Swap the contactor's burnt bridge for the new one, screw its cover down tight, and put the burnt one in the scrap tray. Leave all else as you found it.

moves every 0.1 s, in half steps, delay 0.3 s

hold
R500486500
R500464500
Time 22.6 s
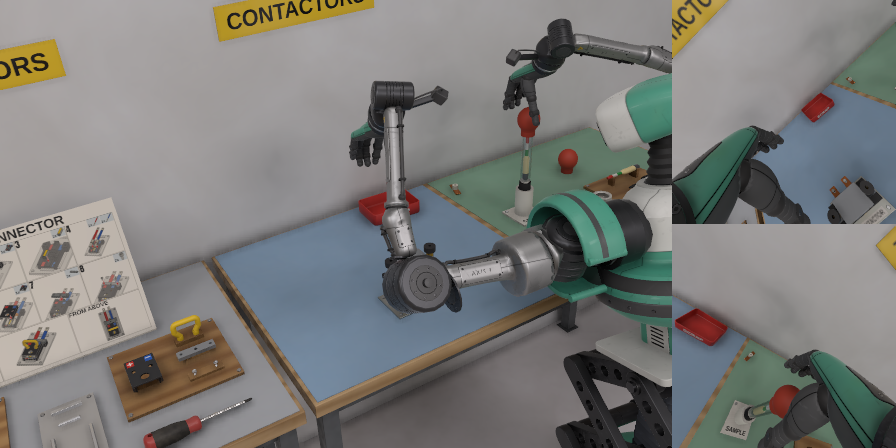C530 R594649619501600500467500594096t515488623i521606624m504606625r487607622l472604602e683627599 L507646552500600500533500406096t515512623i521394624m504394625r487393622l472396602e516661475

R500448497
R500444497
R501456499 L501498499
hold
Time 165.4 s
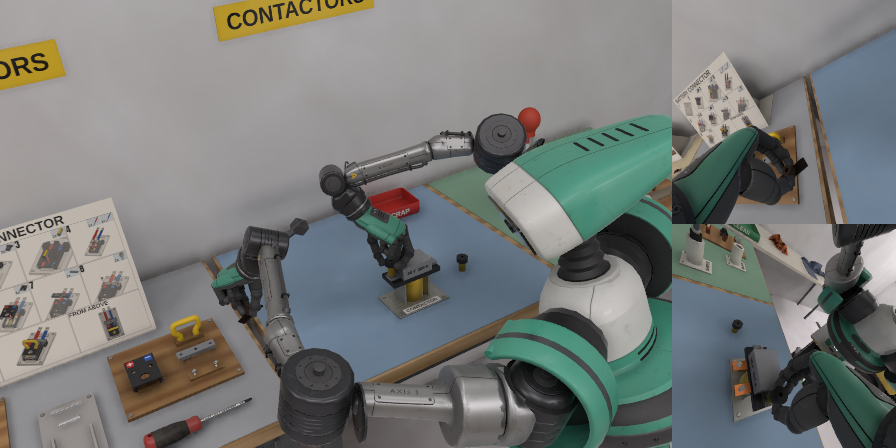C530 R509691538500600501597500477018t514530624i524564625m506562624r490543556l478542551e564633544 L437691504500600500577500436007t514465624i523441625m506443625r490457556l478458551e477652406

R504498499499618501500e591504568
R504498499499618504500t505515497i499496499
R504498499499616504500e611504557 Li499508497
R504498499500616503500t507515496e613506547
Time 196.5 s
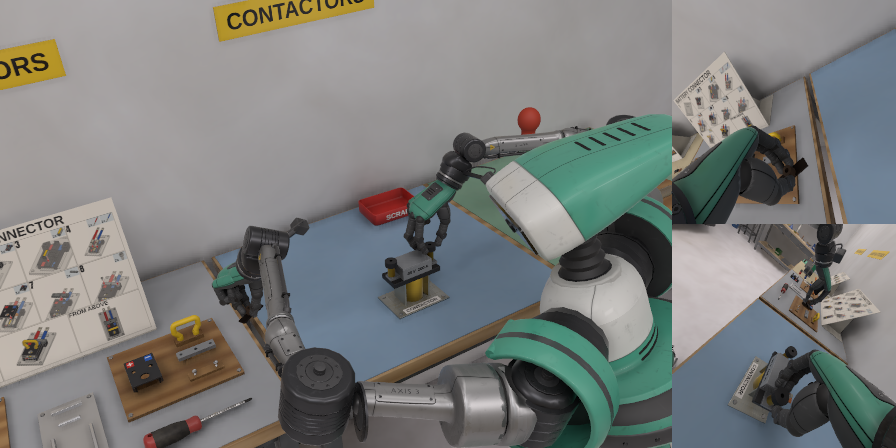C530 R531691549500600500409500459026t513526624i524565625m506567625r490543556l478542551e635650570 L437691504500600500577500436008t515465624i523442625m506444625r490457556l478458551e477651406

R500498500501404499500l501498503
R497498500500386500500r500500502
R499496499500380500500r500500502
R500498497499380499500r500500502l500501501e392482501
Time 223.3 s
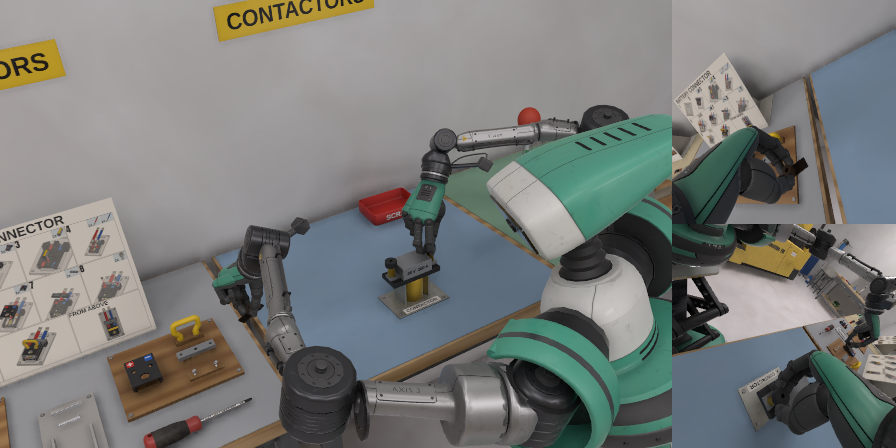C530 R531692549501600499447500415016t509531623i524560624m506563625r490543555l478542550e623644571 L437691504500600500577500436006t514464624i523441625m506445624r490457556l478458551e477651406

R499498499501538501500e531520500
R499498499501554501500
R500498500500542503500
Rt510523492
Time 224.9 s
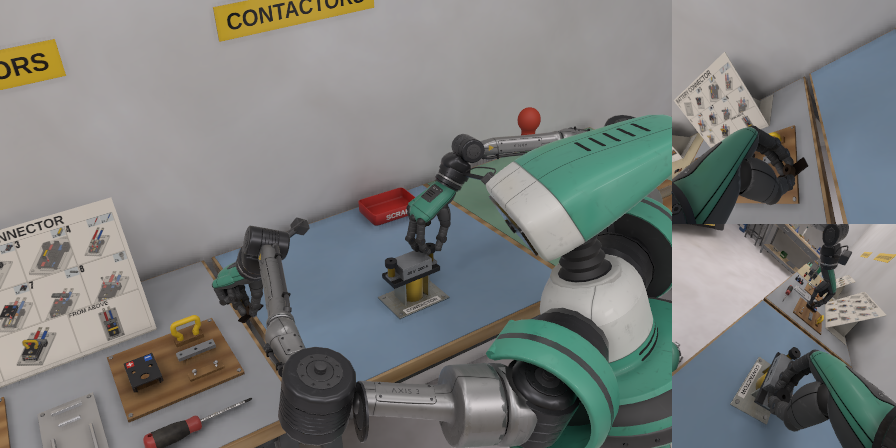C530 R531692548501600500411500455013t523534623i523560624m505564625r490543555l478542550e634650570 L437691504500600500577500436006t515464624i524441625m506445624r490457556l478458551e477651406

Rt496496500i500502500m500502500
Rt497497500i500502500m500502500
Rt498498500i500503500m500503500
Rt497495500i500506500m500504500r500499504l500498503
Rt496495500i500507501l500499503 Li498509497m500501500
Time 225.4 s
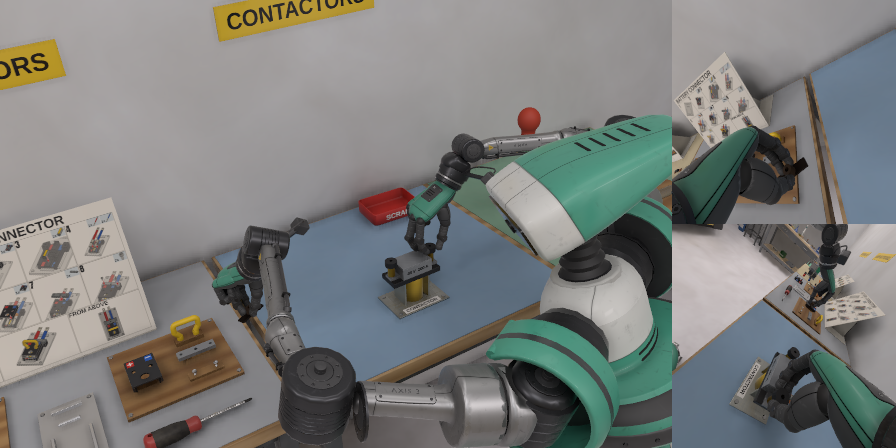C530 R531692549500600500410500456020t521529624i523563624m506565625r490543555l478542550e634650570 L437691504500600500577500436006t515464624i524441625m506445624r490457556l478458551e477651406

Ri500504501r500498507l501498506
Rt498499500r500499504l501499503
hold
R501498499m501500500r500500502l500500502
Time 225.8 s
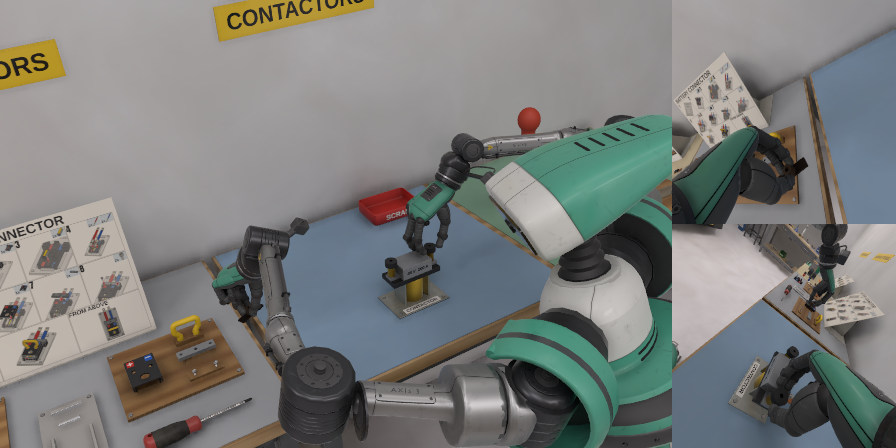C530 R531692549500600500410500456030t517524624i523569625m506570625r490542558l478541553e634650570 L437691504500600500577500436006t515464624i524441625m506445624r490457556l478458551e477651406

R501484499500496500500t499494500i500506500m501506500r500499503
R503458500500488500500t499489500i500512500m500512500r500500502
R513430504500468500500t500484500i500516500m500516500r500500502l500500502
R532408510500438500500t500485500i500514500m500515500
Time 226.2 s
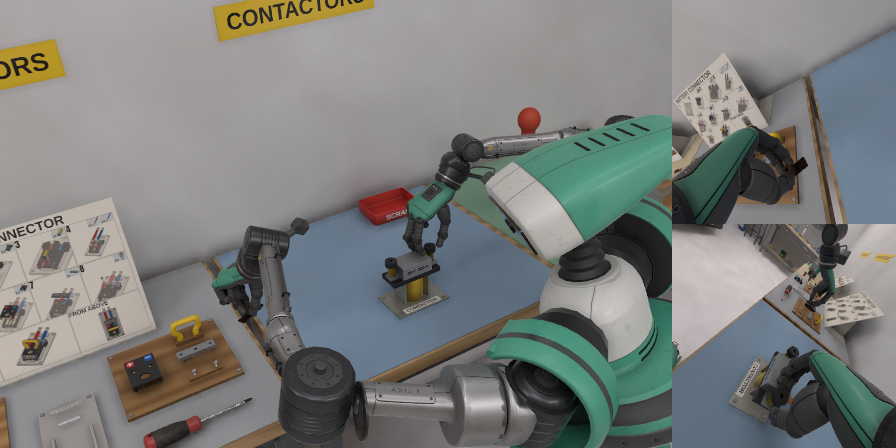C530 R531692549500600500410500456032t516523624i523570625m506570625r490541563l478539556e634650570 L437691504500600500577500436006t515464624i523441625m506445625r490457556l478458551e477651406

R559410521500416500500m500509500l501500501
R586430528500406500500e493488498
R604452535500404497500
R611462540500404497500
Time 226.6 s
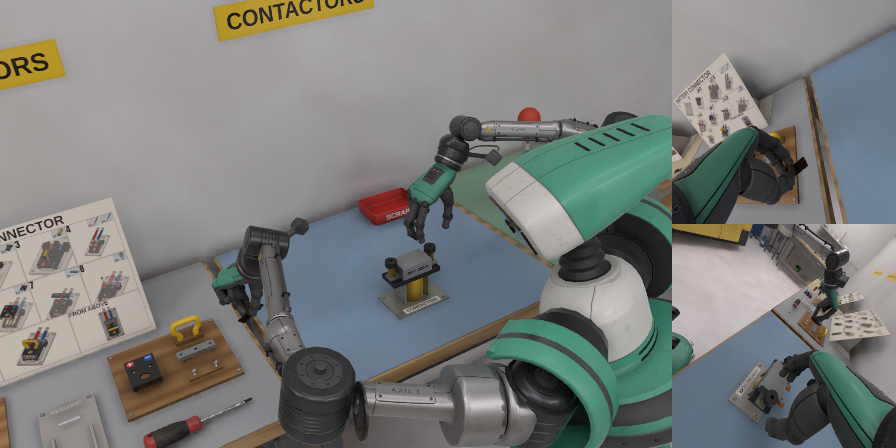C530 R534680550500600500422500438064t515508624i523587626m506587625r490540566l478539559e632648570 L437691504500600500577500436006t515464624i523441625m506445625r490457556l478458551e477651406

R603472537500414497500
R584482529500430497500
R556490521500452497500
R528496512500476497500
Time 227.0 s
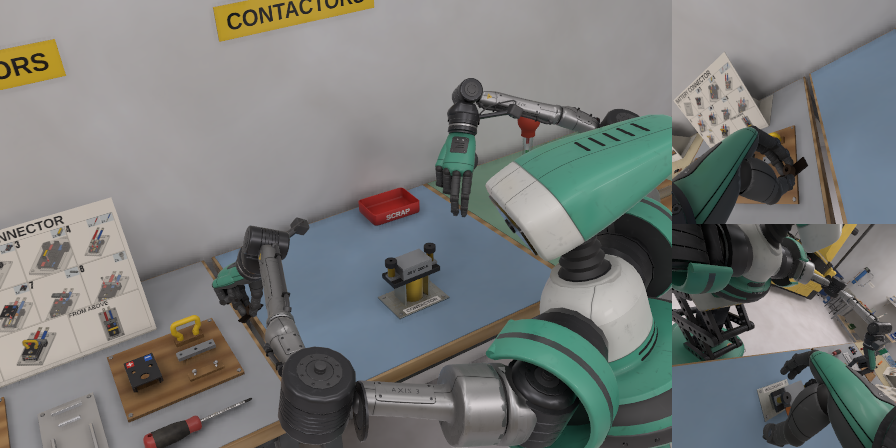C530 R552668557499600500475500403072t515503624i523590626m506591625r490540566l479539559e632647570 L437691504500600500577500436006t515464624i523441625m506445625r490457556l478458551e477651406

hold
hold
hold
B500500497
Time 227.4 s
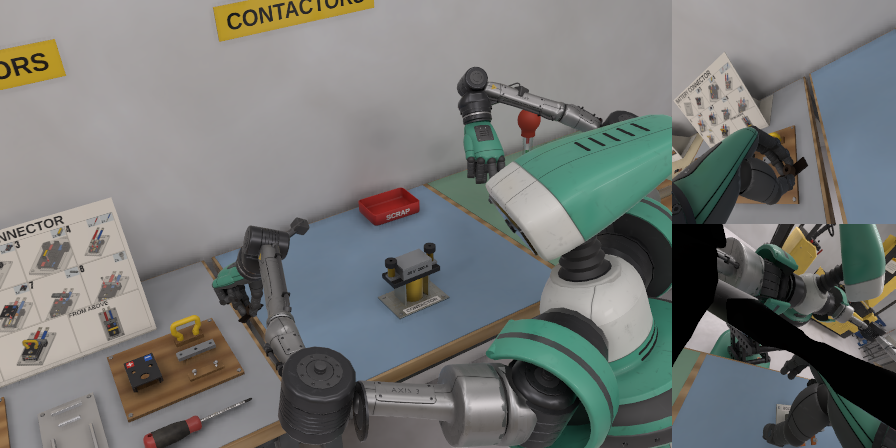C530 R564665561499600500510500400072t515503624i523590626m506591625r490540566l479539559e632648570 L437691504500600500577500436006t515464624i523441625m506445625r490457556l478458551e477651406

B501499489
B502498476
B503497463
B503496450
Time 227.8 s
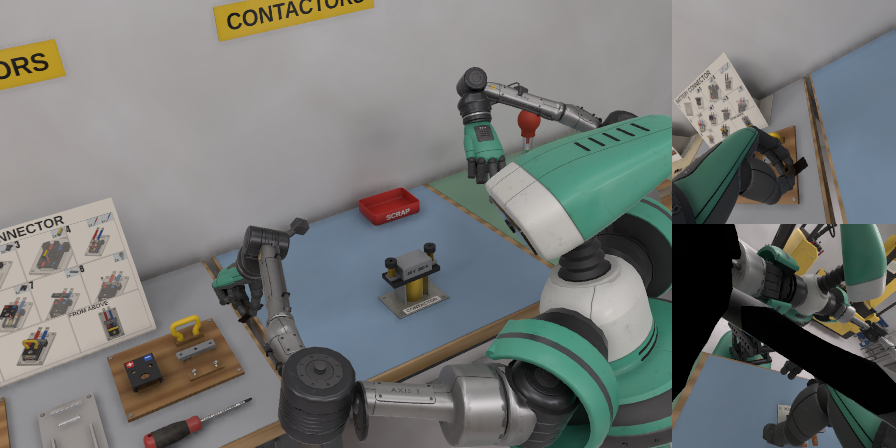C530 R565666561500600500511500401072t515503624i523590626m506591625r490540566l479539559e632648570 L437691505500600500577500436006t515464624i523441625m506445625r490457556l478458551e477651406

B503495440
B504495431
B505495424
B505494419
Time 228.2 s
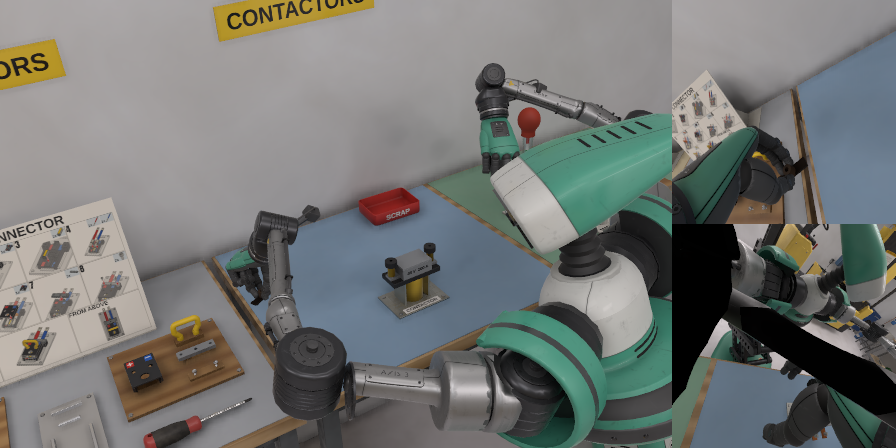C530 R576666566500600500501500400072t515503624i523590626m506591625r490540566l479539559e644648568 L443691521500600500570500429006t515464624i523441625m506445625r490457556l478458551e474651419

B505494417
B505493416
B505494418
B505494422
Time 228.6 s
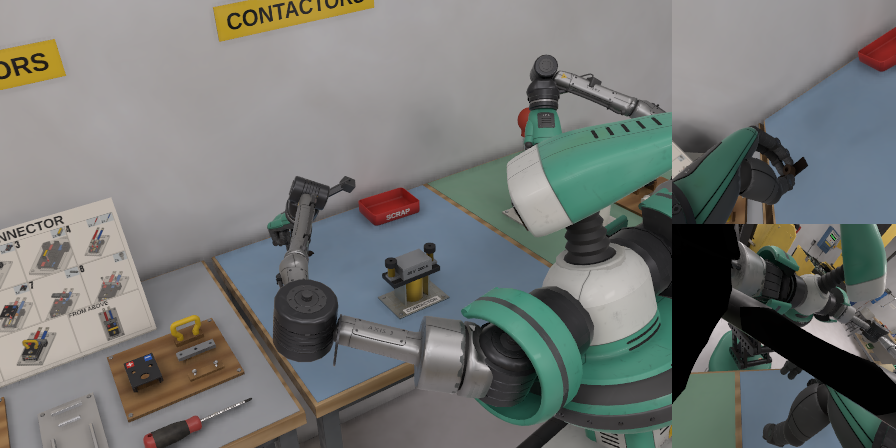C530 R601666571500600500481500402072t515503624i523590626m506591625r490540566l479539559e668648559 L463691554500600500554500416006t515464624i523441625m506445625r490457556l478458551e472651448

B505495429
B504495437
B503496447
B503497458
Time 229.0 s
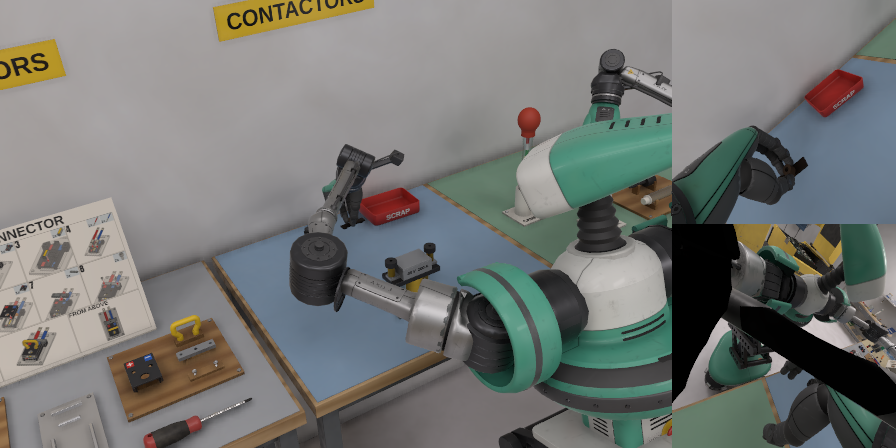C530 R631666571500600500459500409072t515503624i523590626m506591625r490540566l479539559e693648544 L492691586500600500534500406006t515464624i523441625m506445625r490457556l478458551e477651481

B502498471
B501499485
hold
hold
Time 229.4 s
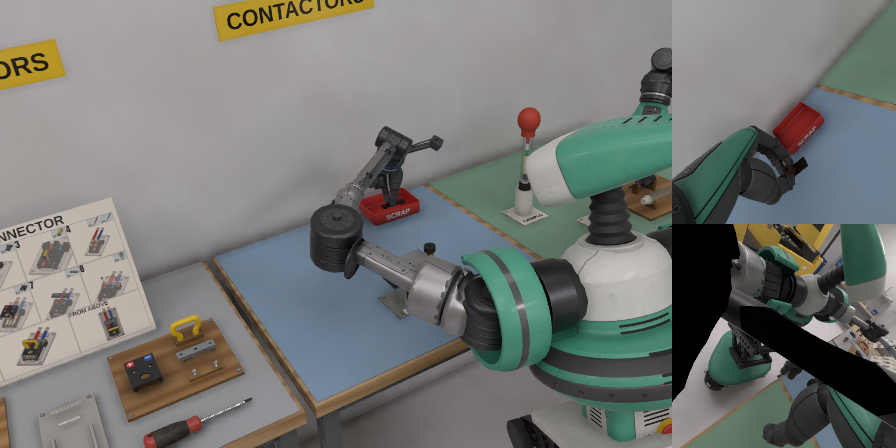C530 R650666567500600500445500416072t515503624i523590626m506591625r490540566l479539559e708648530 L515691603499600500519500402006t515464624i523441625m506445625r490457556l478458551e484651502

hold
hold
L500500503
L495506524503500500500
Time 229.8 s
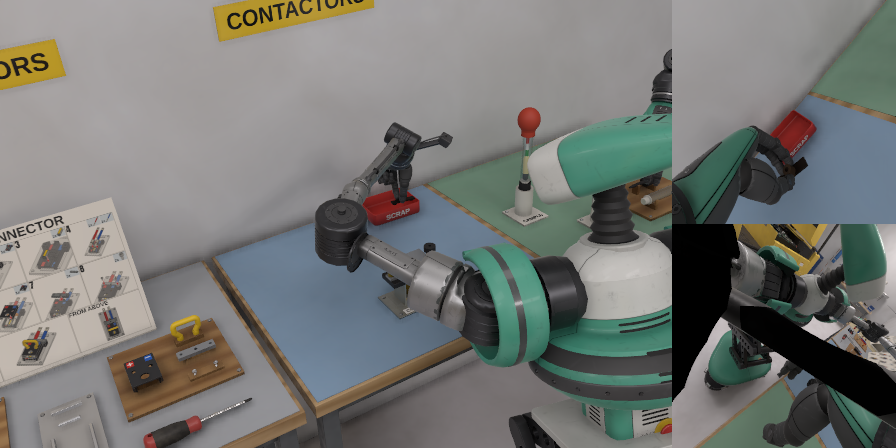C530 R653666566500600500443500418072t515503624i523590626m506591625r490540566l479539559e710648528 L519691606500600500516500401006t515464624i523441625m506445625r490457556l478458551e486651505

L491514551506500500500
L486524580510500502500
L483528600513500502500
L482534610513500502500e561522563
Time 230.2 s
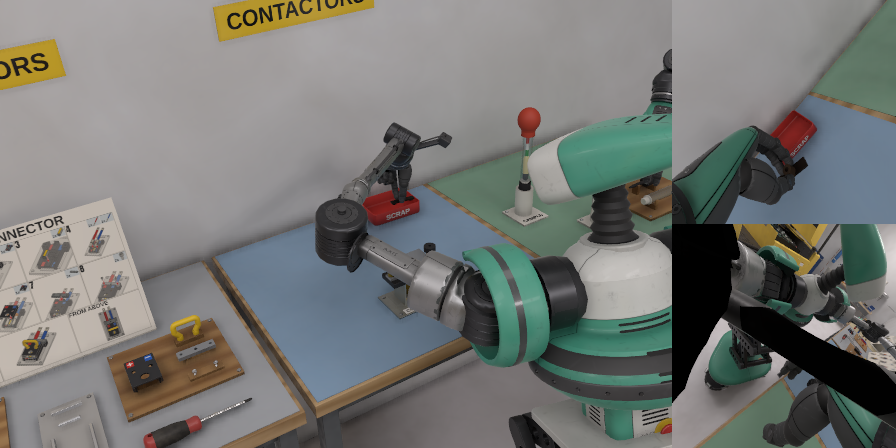C530 R653666566500600500443500418072t515503624i523590626m506591625r490540566l479539559e710648528 L519691607500600501516501401006t515464624i523441625m506445625r490457556l478458551e486651506

L482538607513498502500e570524563
L485542585513498502500
L489542558511500503500
L493526530
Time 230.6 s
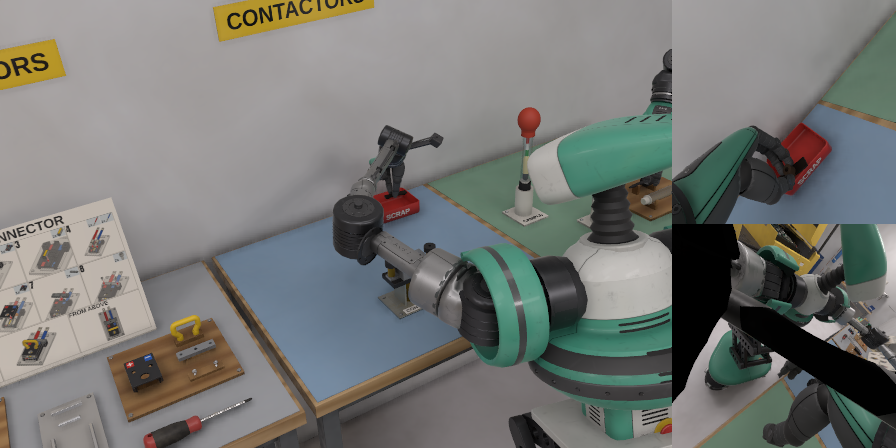C530 R653666566500600500443500418072t515503624i523590626m506591625r490540566l479539559e710647528 L515697626499600507516507402006t515464624i523441625m506445625r490457556l478458551e495655517

L498508510
L500498500503498500500
L501498499
hold
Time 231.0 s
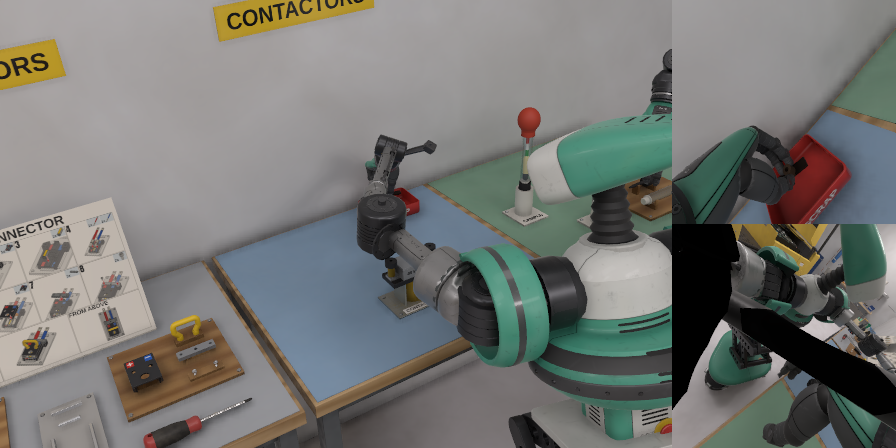C530 R653666566500600500443500418072t515503624i523590626m506591625r490540566l479539559e710648528 L513704639497599513516513402006t515464624i523441625m506445625r490457556l478458551e505661525

hold
L500516500
L500534500
L500548500
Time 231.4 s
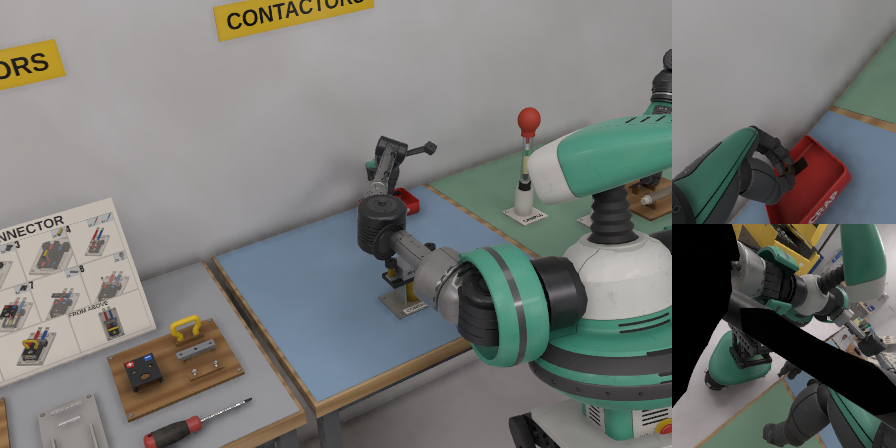C530 R653666566500600500443500418072t515503624i523590626m506591625r490540566l479539559e710648528 L513704639497599514517514402006t515464624i523441625m506445625r490457556l478458551e505661524

L500546500t502492498i499507498
L499538499t501497499i500502499m500501500
L499524499t500501500i500499500m500499500
L500510500t500501500m500498500
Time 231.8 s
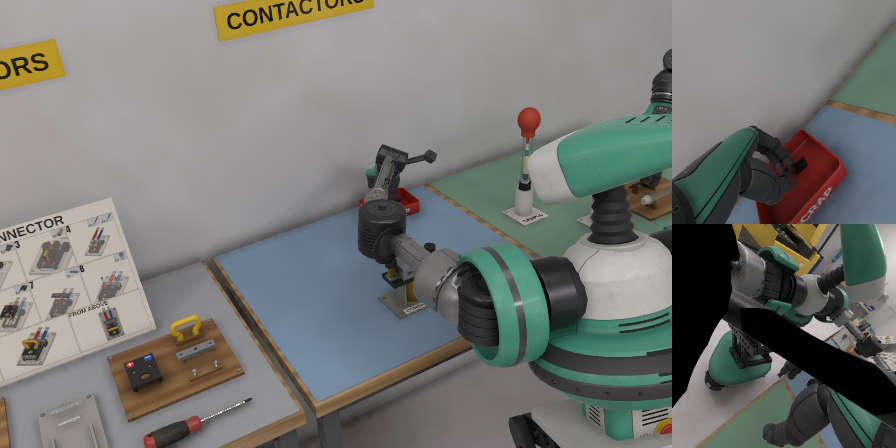C530 R653666566500600500443500418072t515503624i523590626m506591625r490540566l479539559e710648528 L513710639497599514517514402006t515464624i523441625m506445625r490457556l478458551e505663525

Lt500501500i500498500m500497500
Lt500502500i500498500m500496501
Lt500506500i500495500m500491501r500501501l500501501
Lt500505500m500489502r500501502l500500503
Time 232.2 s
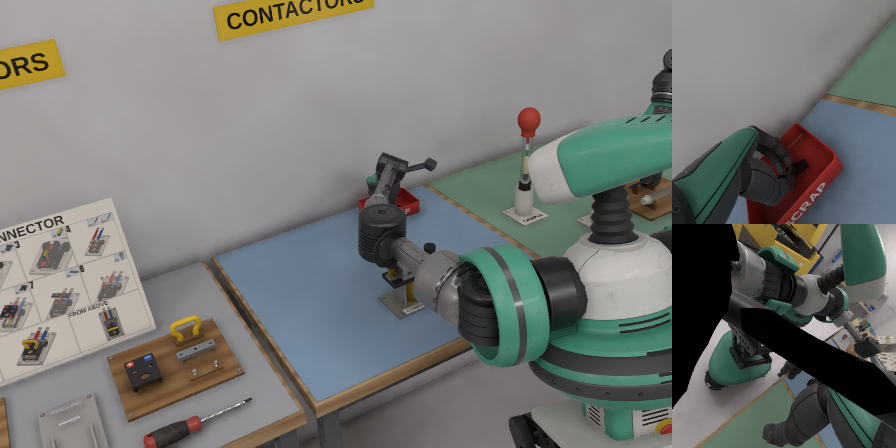C530 R653666566500600500443500418072t515503624i523590626m506591625r490540566l479539559e710648528 L513715639497599514517514402009t515466624i524439625m506445624r490457556l478458551e505666525

Li500497500m500490501r500502506l501502505
Li501500500m500497500r500501504l500501503
L501484499t501507500i500496500m500496500r500501506l501502504
L501458499t501515500i500491500m500492500r500501505
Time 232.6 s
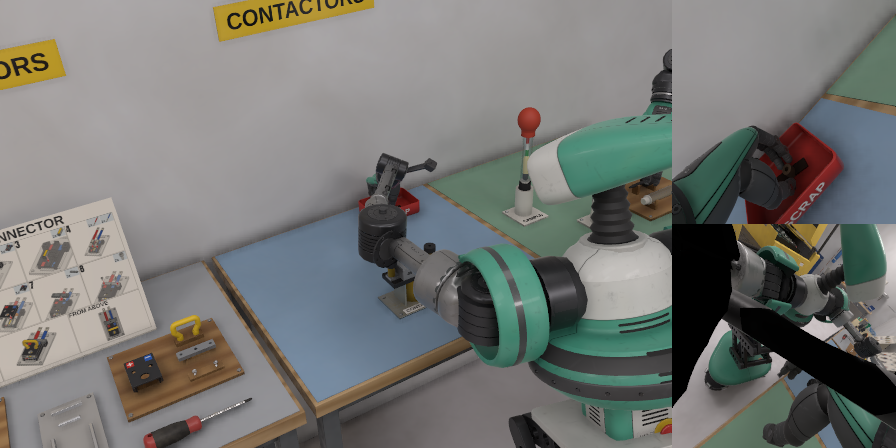C530 R653666566500600500443500418072t515503624i523590626m506591625r490540566l479539559e710648528 L513716639497599514517514402020t514470624i524434625m506435625r490458558l478459553e505666525

L500422497499500499500t501517500i500486500m500487500r500501503l501501503e503462500
L500392494496500499500t500510500i500490500r500500502e510448504
L505384473490502498500m500495500e497444491
L512402441487502498500e468448470
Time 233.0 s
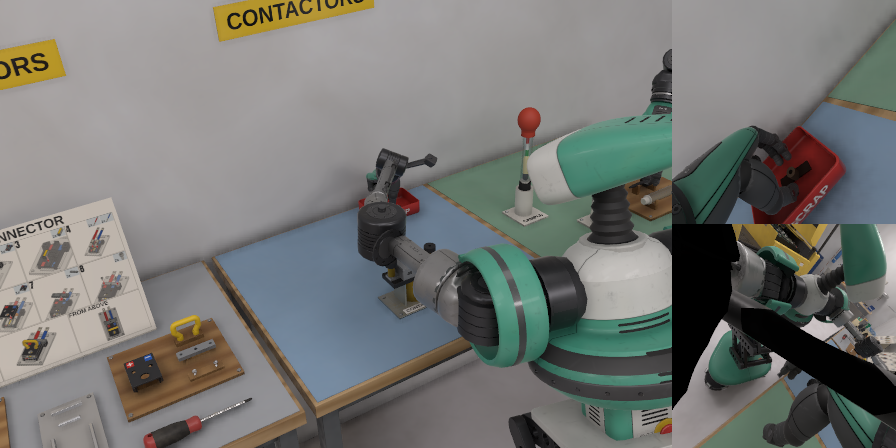C530 R653666566500600500443500418072t515503624i523590626m506591625r490540566l479539559e710648528 L513711639497599514517514402038t515480624i524427625m506427625r490460565l479461558e504665525

L515430410487500498500
L516458387487500498500
L517486388490500498500
L514502408490500498500
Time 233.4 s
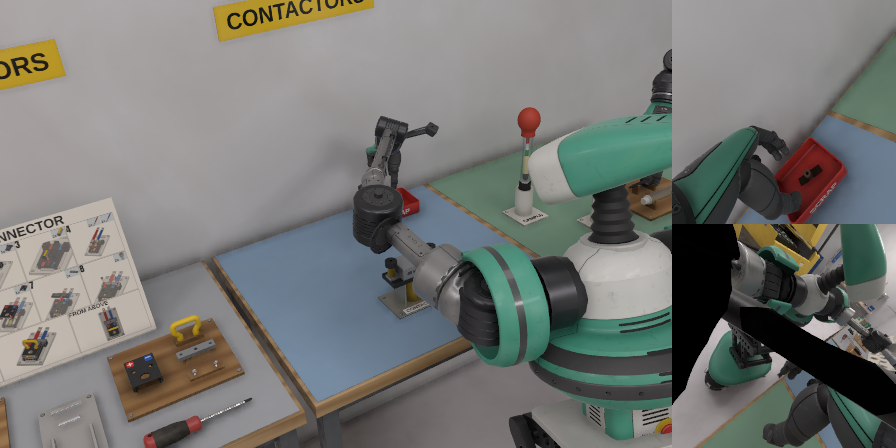C530 R653666566500600500443500418072t515503624i523590626m506591625r490540566l479539559e710648528 L515690632498600508517508402052t515487624i524420625m506420625r490460566l479461559e503654522

L509508441
L505504473
L503502492
hold
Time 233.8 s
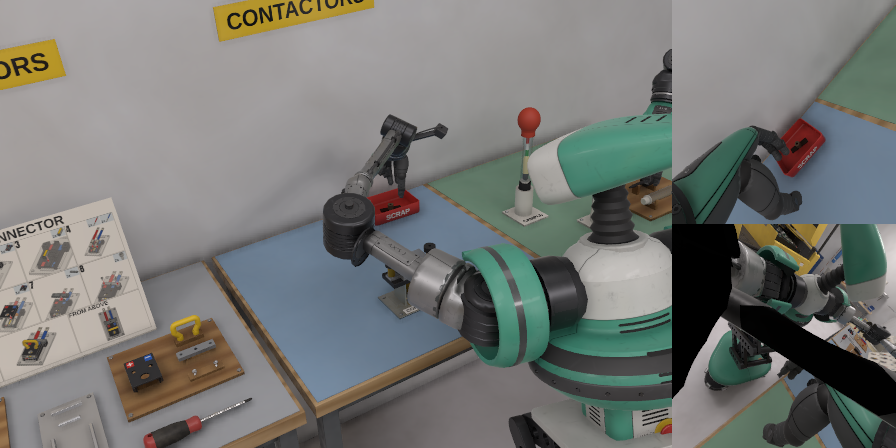C530 R653666566500600500443500418072t515503624i523590626m506591625r490540566l479539559e710647528 L518687613499600502517502401052t515487624i524420625m506420625r490460566l479461559e489651510

hold
hold
hold
hold
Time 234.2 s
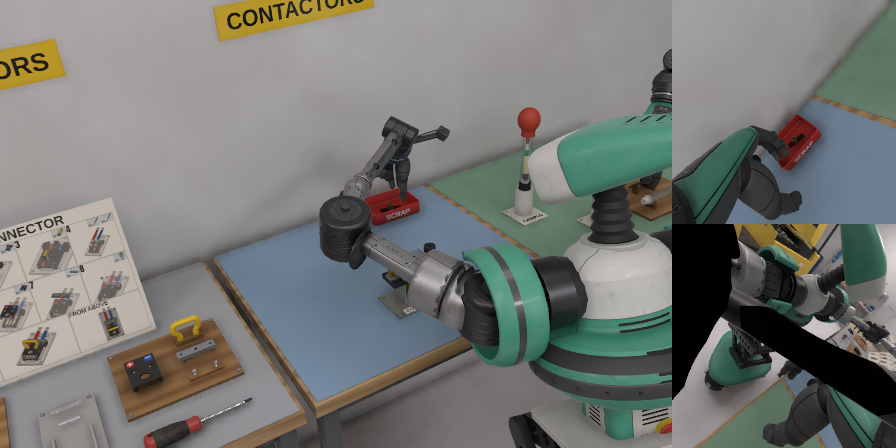C530 R653666566500600500443500418072t515503624i523590626m506591625r490540566l479539559e710647528 L518688610500600500517501401052t515487624i524420625m506420625r490460566l479461559e488651508

hold
hold
hold
hold
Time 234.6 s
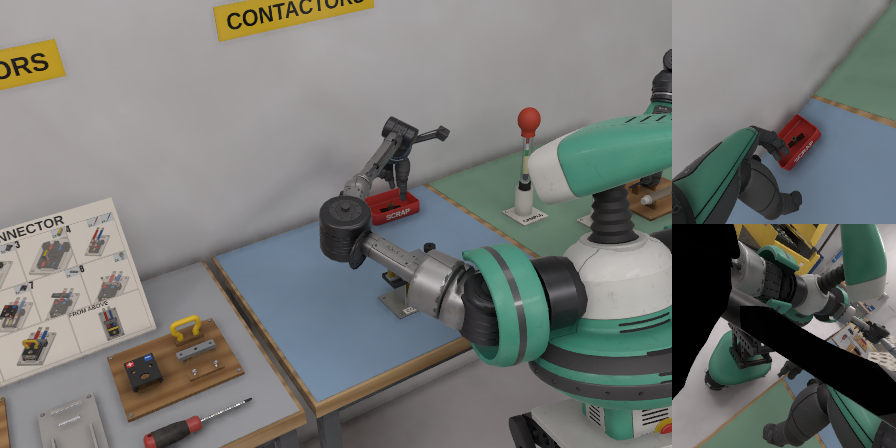C530 R653666566500600500443500418072t515503624i523590626m506591625r490540566l479539559e710647528 L518688610500600500517500401052t515487624i524420625m506420625r490460566l479461559e488651508

hold
hold
hold
hold
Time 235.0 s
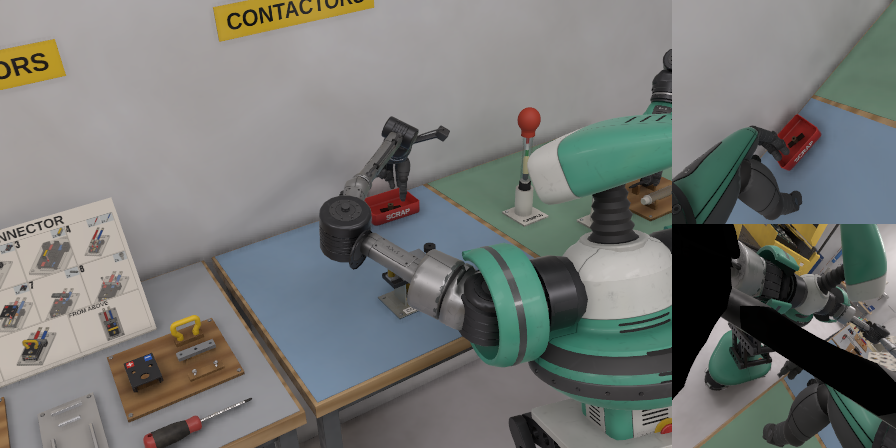C530 R653666566500600500443500418072t515503624i523590626m506591625r490540566l479539559e710647528 L518688610500600500517500401052t515487624i524420625m506420625r490460566l479461559e488651508

done
